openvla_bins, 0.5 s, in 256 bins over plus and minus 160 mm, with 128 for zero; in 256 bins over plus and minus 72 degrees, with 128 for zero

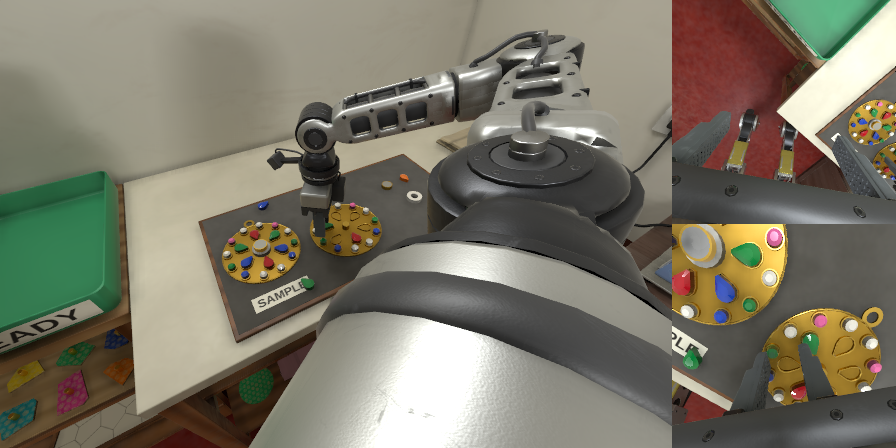R -29 0 584, 0 70 71, 14 -70 70, 32. L -359 14 214, 0 71 71, 50 -61 61, 110. Base. Head -60 45. Camera 1250, 0 -71 -71

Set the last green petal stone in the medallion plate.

114 183 76 128 153 154 73 128 128 128 128 128 128 255 128 128 128 128 128
